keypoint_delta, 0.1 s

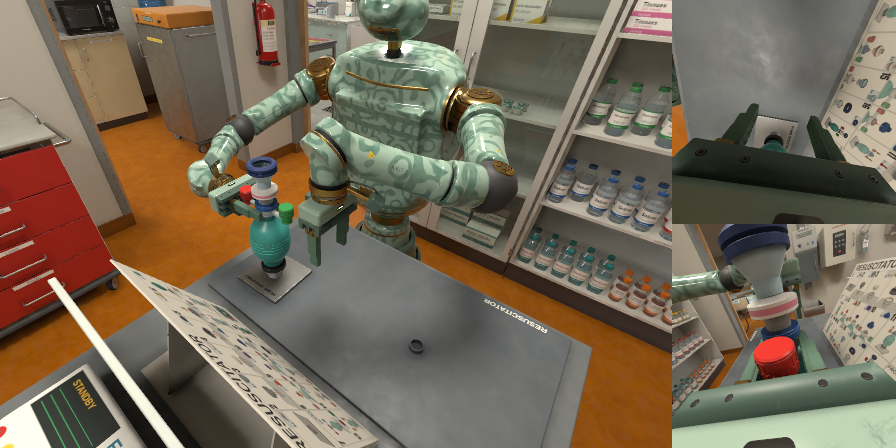R -143 415 589, 80 1 -60, -60 0 -80, 38. L -6 433 489, 0 100 0, -62 0 -78, 69. Base. Camera 625, 1 61 79, 100 -2 0

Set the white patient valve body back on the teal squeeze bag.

R500500500477500470523500531 L500500500 B500500500
